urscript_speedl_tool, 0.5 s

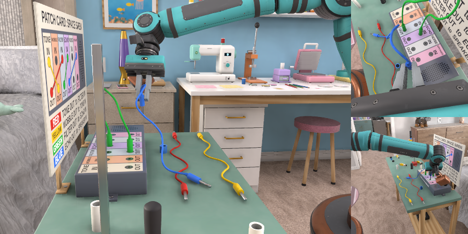R -91 148 843, -5 83 -56, -100 0 9, 12. Camera 300, 0 24 97, 100 -1 0

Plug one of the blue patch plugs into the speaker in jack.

speedl(in_tool([-0.017, 0.110, 0.066, -0.04, 0.19, 0.03]), a=5)
rq_move(255)
